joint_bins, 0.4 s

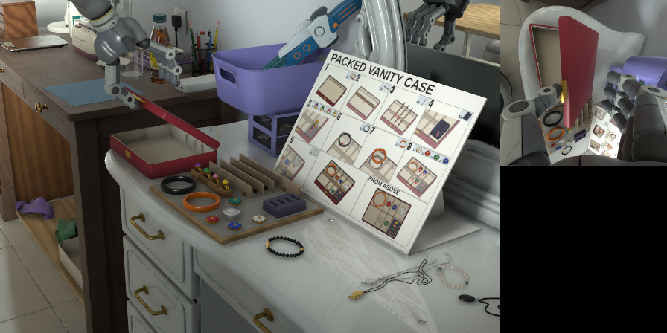R joints -61 29 -15 109 -42 26 65, 535 408 172, 51 7 -86, 85 12 51, 77, tips 0 -51 176, 30 49 178, 0 49 178, -30 48 178. Torso joints 743. Camera 101 -1038 613, 39 83 -39, 91 -42 2

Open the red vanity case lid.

148 128 135 95 134 147 94 125 128 129 127 128 128 128 128 128 128 128 128 128 128
